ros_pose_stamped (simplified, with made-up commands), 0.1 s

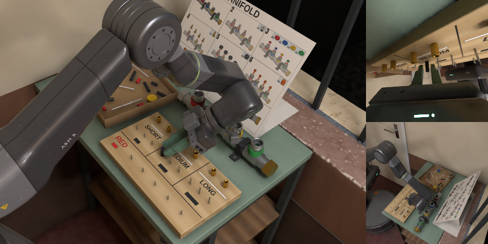R 544 -132 53, -47 60 -64, -79 -61 1, 19. Base. Camera -67 -443 855, 63 29 -72, 47 -88 7
pose: {position: {x: 0.5439, y: -0.1317, z: 0.0530}, orientation: {x: -0.812, y: 0.401, z: 0.381, w: 0.184}}
gripper: {position: 0.0188}
base: {forward: 0.0000, left: 0.0000, turn_left: 0.000}

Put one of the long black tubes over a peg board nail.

pose: {position: {x: 0.5569, y: -0.1399, z: 0.0812}, orientation: {x: -0.817, y: 0.402, z: 0.371, w: 0.182}}
base: {forward: 0.0000, left: -0.0001, turn_left: 0.000}
